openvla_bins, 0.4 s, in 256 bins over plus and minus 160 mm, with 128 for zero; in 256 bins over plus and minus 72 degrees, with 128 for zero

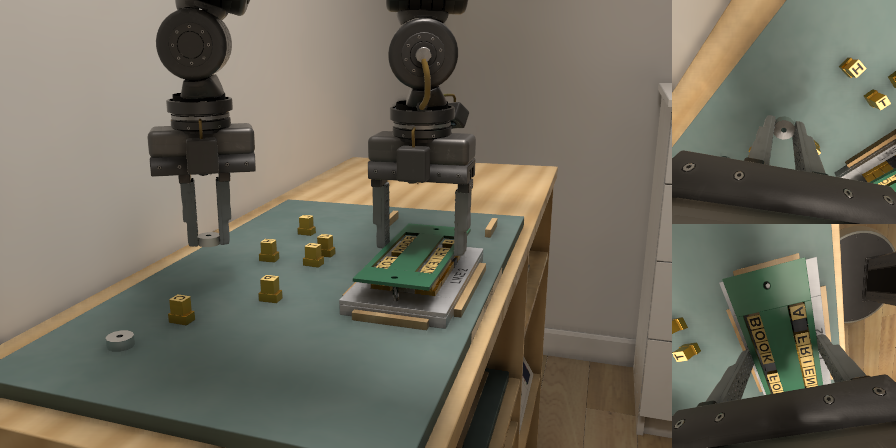R 97 18 789, 3 96 28, 93 8 -36, 79. L -145 11 781, 1 96 28, 98 -6 16, 23. Base. Camera 307, -3 -96 -28

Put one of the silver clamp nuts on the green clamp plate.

128 128 128 128 128 128 161 167 126 146 128 140 131 0 128 128 128
